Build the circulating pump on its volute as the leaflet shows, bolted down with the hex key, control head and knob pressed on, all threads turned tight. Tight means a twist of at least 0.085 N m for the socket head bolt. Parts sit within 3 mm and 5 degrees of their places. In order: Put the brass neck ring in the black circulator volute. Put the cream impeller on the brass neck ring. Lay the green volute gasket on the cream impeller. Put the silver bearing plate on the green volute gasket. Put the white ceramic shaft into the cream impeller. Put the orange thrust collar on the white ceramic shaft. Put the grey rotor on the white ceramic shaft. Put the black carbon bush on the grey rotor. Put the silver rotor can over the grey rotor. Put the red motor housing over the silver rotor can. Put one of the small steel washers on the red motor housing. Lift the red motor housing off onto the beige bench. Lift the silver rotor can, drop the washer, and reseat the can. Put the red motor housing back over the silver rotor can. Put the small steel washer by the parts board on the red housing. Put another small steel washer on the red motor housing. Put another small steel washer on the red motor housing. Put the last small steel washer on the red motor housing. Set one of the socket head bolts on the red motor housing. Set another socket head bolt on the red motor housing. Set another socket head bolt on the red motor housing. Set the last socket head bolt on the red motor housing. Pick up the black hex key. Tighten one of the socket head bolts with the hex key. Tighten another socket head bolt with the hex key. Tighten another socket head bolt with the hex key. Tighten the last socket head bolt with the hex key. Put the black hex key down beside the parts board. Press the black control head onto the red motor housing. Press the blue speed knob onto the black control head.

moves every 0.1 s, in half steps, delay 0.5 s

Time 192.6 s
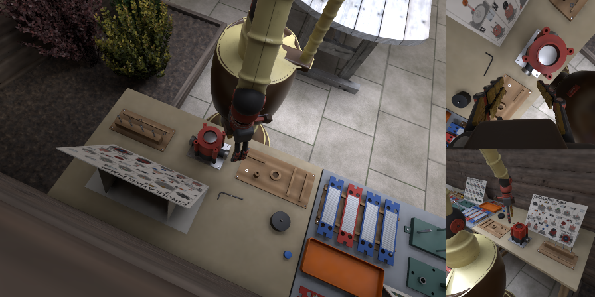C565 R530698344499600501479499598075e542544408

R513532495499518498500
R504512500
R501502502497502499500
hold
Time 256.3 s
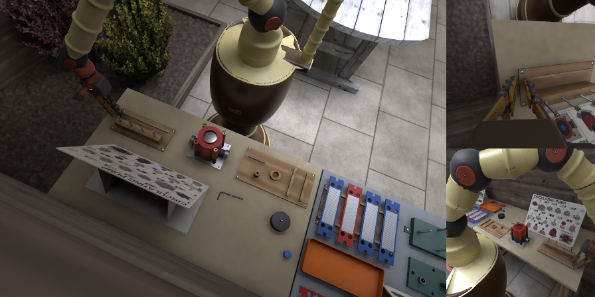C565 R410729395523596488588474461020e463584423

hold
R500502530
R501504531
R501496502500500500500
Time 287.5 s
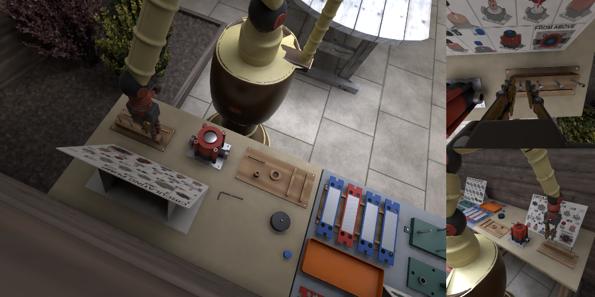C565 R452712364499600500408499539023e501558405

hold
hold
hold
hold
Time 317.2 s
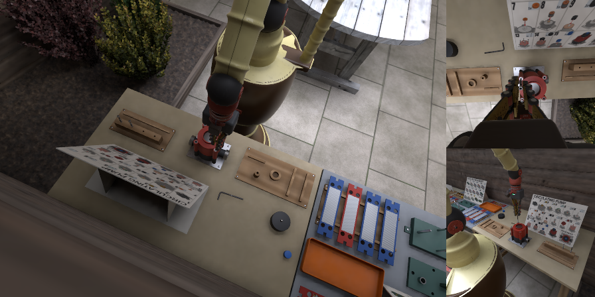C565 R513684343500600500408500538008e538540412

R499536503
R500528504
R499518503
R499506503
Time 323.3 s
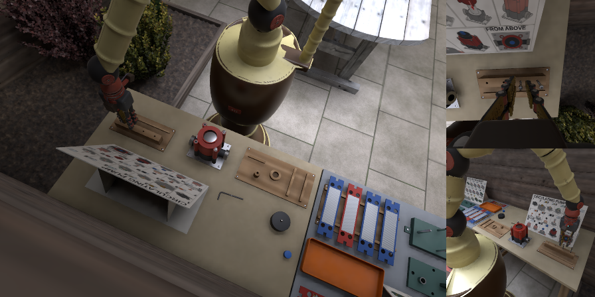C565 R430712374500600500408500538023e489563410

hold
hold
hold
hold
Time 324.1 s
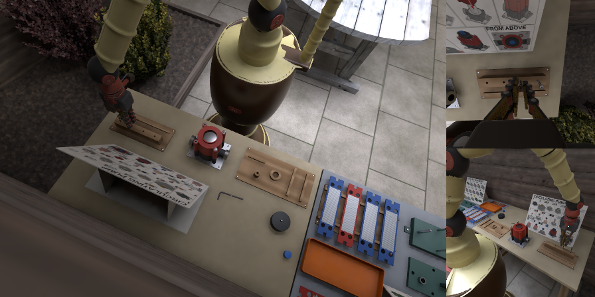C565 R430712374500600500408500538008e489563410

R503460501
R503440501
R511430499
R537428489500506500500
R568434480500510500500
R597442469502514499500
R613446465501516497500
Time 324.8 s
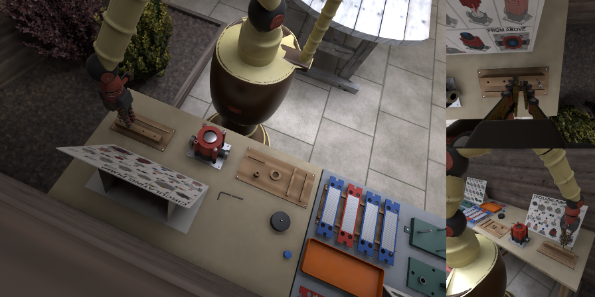C565 R430709374500600500408500538008e491561411

R620450462499516498500
R621456463499516498500
R623460462500518496500
R622464461500518496500
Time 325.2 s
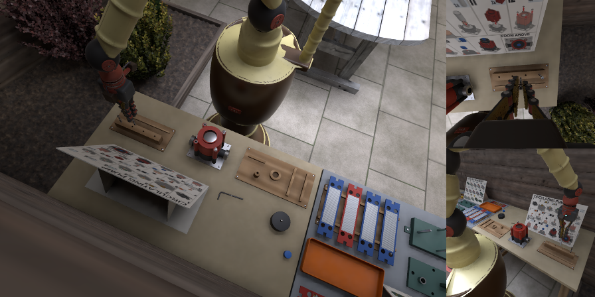C565 R436695372499600499409499542008e501552414

R622466461499518498500
R621472463499516498500
R608480468498514496500
R588488474498512496500
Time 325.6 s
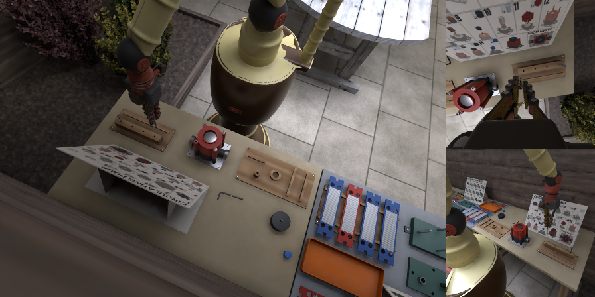C565 R460685364498600500415499552008e518544416

R556498482498510496500
R531506490
R512506498
hold
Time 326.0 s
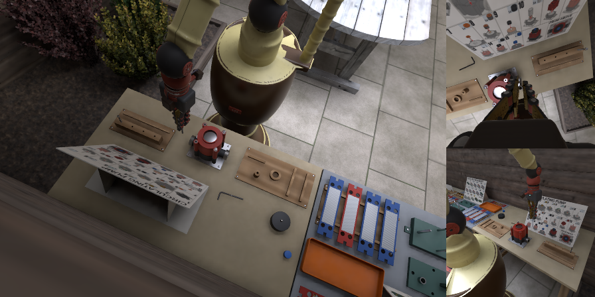C565 R485679356498600500422498562008e532539419

hold
hold
hold
R498498501
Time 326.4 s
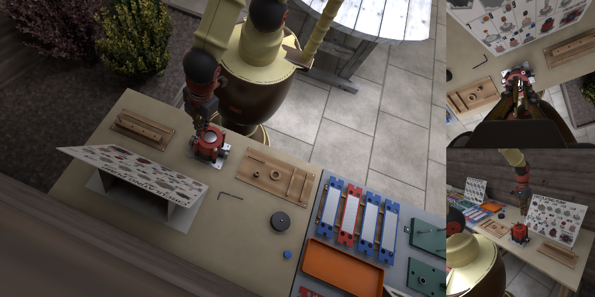C565 R499678352499600500426499567008e536538420

R496498502
hold
hold
hold
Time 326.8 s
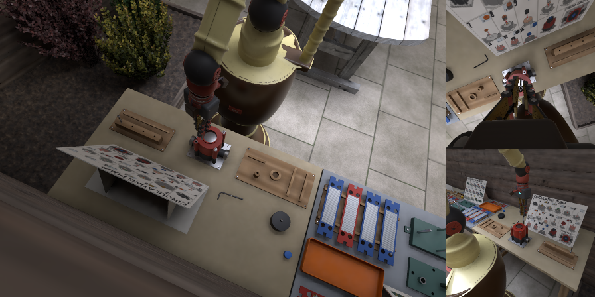C565 R499678352500600500426500567008e537538420

hold
hold
R499498503
hold
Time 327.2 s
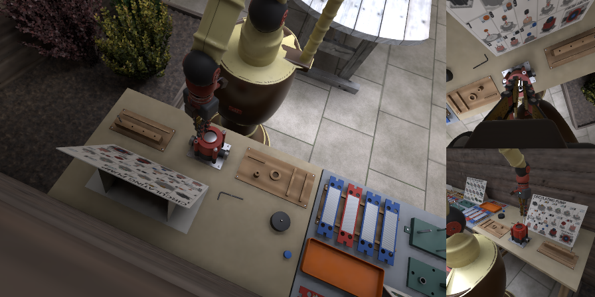C565 R499678352500600500426500567008e536538420

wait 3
R496498502
R492500502
R489502501
R489502501
R489502501
R490502503500502500500
R490502503
R489502501
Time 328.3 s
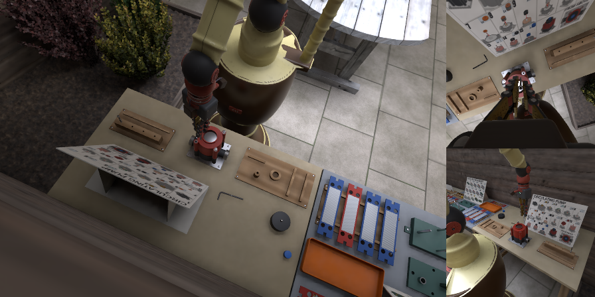C565 R498679351500600500426500567008e536538419

R489502501500500500500
R494504501
R496508502
R499508503
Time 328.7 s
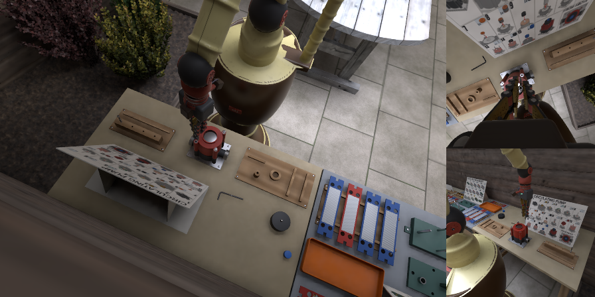C565 R496680351500600500427500568008e535539418

R499508503
R499508503
R499508503
R499506503
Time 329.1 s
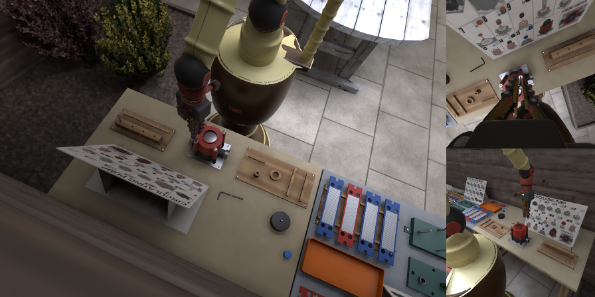C565 R494681351500600500427500568008e533539417

hold
hold
hold
R501510502
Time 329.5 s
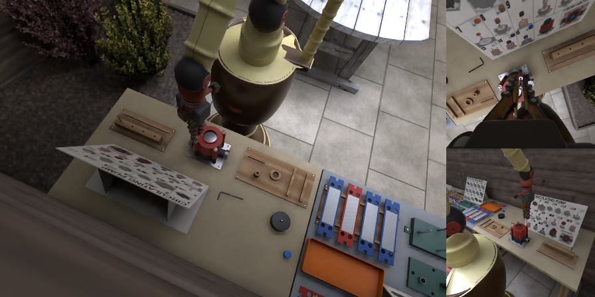C565 R494684351500600500427500568008e532540415

R501526502
R501540502
R499546503
R499546503
R499538503
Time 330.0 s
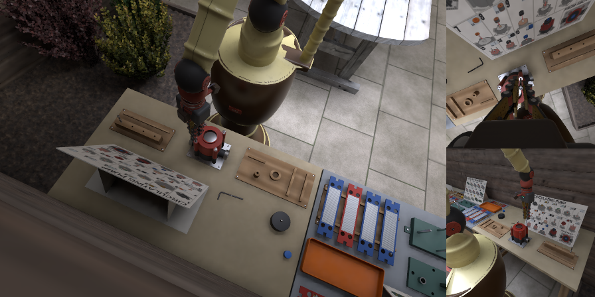C565 R494685351500600500427500568008e532541415

R501526502
R501516502
hold
hold
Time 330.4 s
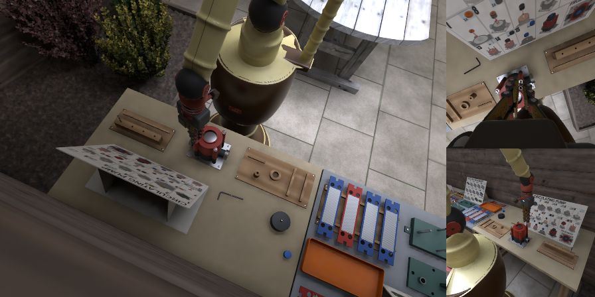C565 R494693351500600500427500568008e529544410

hold
hold
R499496503500500500510
R499496503500500500507
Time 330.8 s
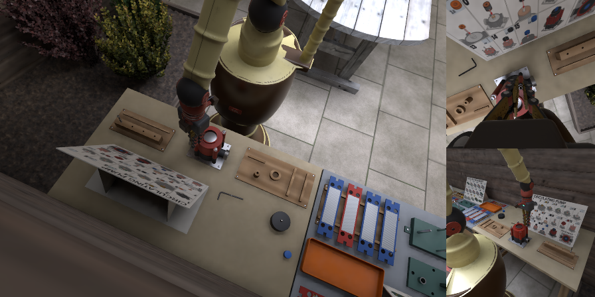C565 R494699351500600500427500568008e527547406

hold
hold
hold
hold
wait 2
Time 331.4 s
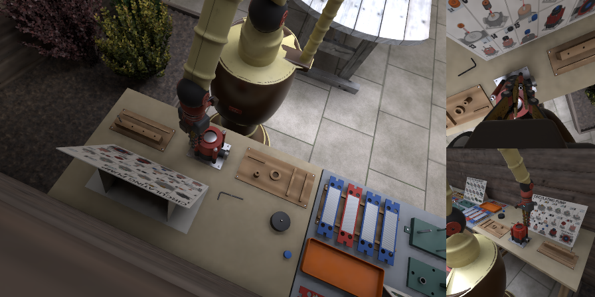C565 R494700351500600500427500568008e527547406

R501484502
R496470505
R476462510500496500500
R452466521500492500508
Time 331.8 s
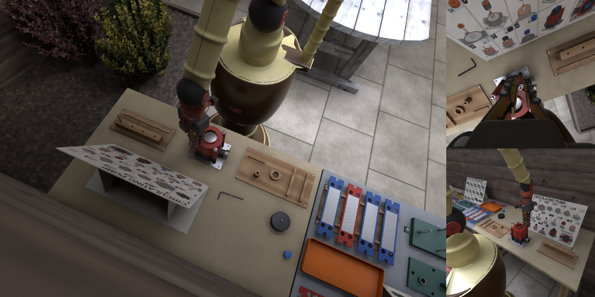C565 R494700351500600500427500568015e527547406

R419480531500490500500
R395494542500488500500
R384506545502486499500
R382510546501484502500
R382516546501484502500
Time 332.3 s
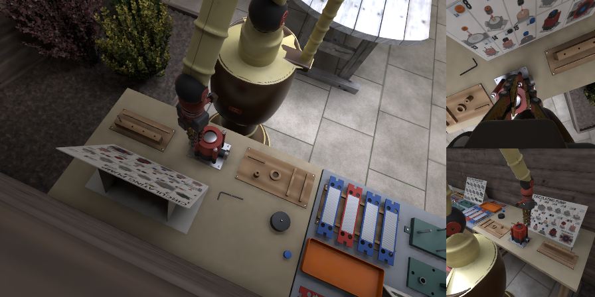C565 R492695352500600500426500567015e528545409

R382518546501484502500
R384520545502484504500
R386522546502484504500
R388524545502484504500
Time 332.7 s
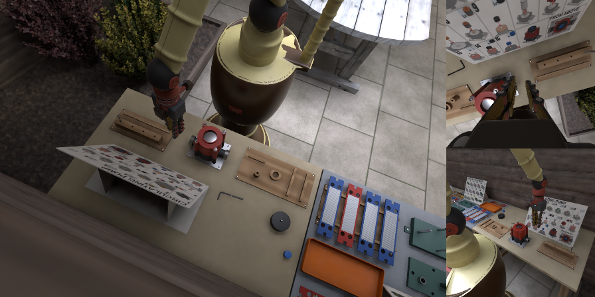C565 R472693359501600500421501561023e519546411

R392526543499486503500
R409524537499488503500
R427520529502490504500
R451514519502492504500
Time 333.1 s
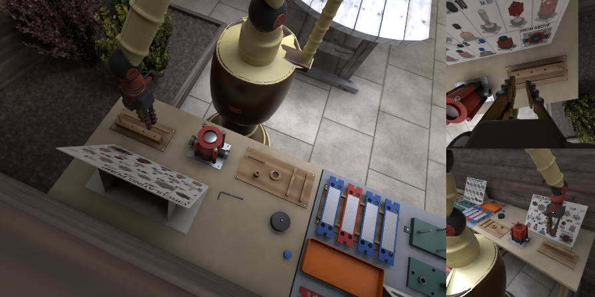C565 R448698368502600500414501551023e504552412

R472508510
R489502506
hold
R503496501
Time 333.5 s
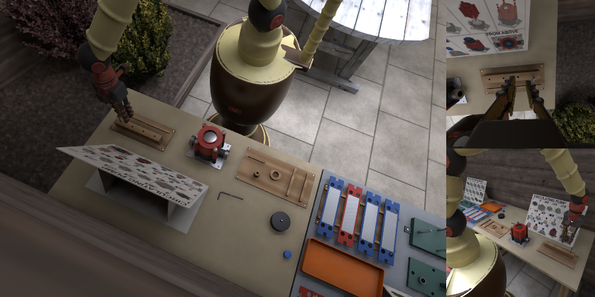C565 R425703377502600499409502542023e490560413

hold
hold
hold
R504496500
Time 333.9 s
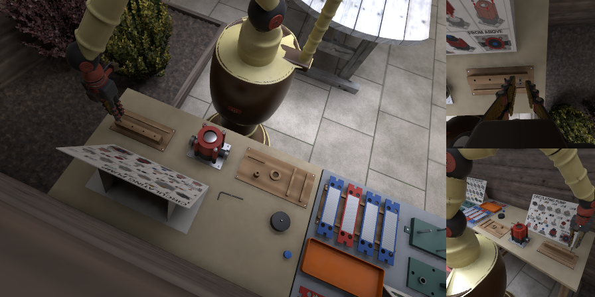C565 R418706380501600500408501539023e485563413

hold
R504496500
hold
hold
hold
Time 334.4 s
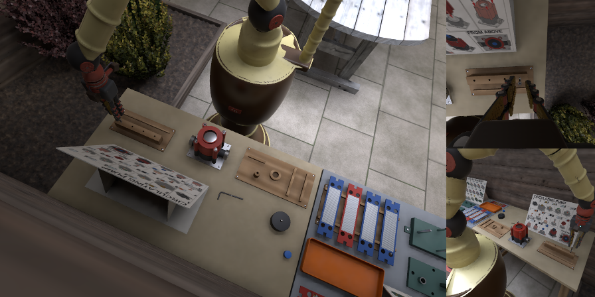C565 R418706380501600500408500539023e485563413

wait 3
R504508498500498500500
R503520496
R504526498
R502520499499500503500
R504510503
R504502503
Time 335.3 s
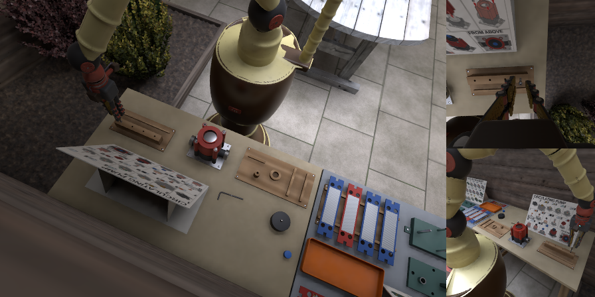C565 R418706379500600500408500539023e485563413

hold
R503496501500500500476
hold
hold
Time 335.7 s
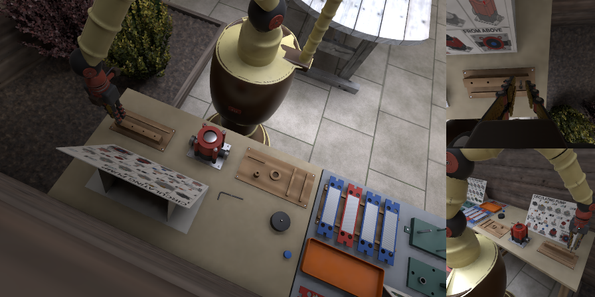C565 R418711379500600500408500538023e483566412

hold
hold
hold
hold
hold
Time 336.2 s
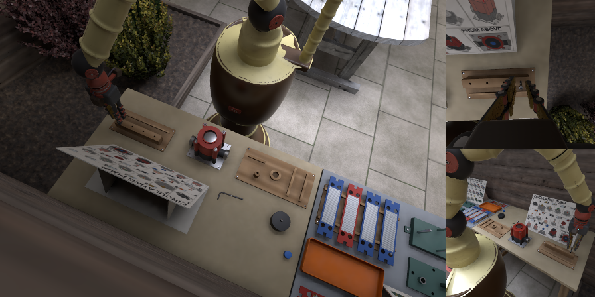C565 R418712379500600500408500538023e483566412

hold
hold
hold
hold
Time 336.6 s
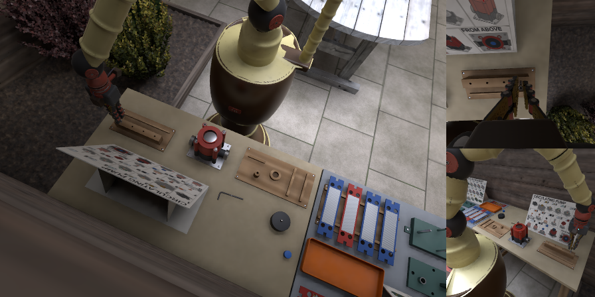C565 R418712379500600500408500538009e483566412

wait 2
R503480501
R503462501
R503442501
R510434502500502500500
R537432497500508500500
R568438491500518500500
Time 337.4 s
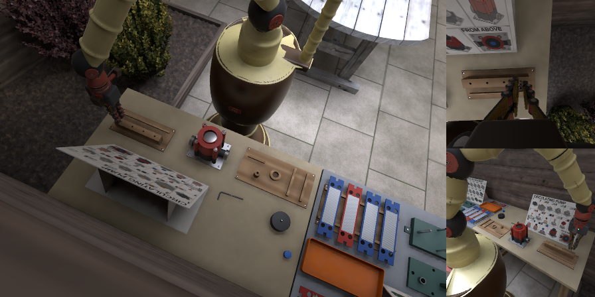C565 R418712379500600500408500538008e483566412

R599444486499526498500
R616450484501530497500
R625456484501532497500
R627460483501532497500
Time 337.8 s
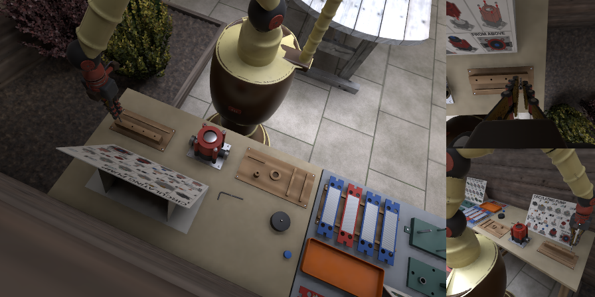C565 R419702379499600500408499539008e488561414

R627462483499532498500
R628464485498534496500
R629468484498534496500
R629472484500534496500
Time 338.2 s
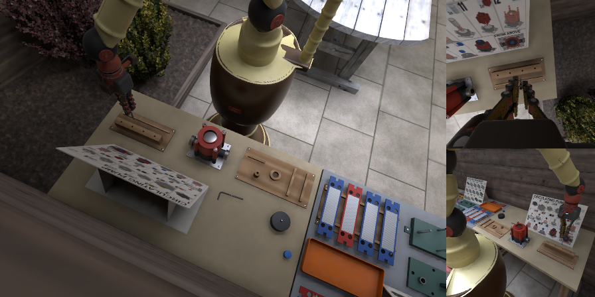C565 R436691376499600500416499554008e503550417

R628476482501534497500
R625478484498534496500
R611484487498528496500
R589492489498524496500
